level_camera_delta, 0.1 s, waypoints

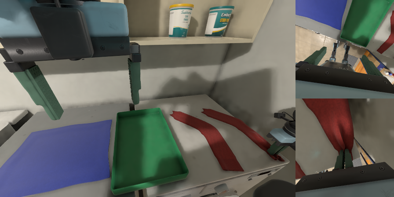R 542 440 256, 0 100 0, 100 0 -1, 4. L -80 100 140, 0 100 0, 95 0 32, 110. Base. Head -18 33. Camera 1304, 0 55 84, 100 0 0

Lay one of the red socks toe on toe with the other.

R502498501500501500496 L501501501500500500500 B500500500 E501496
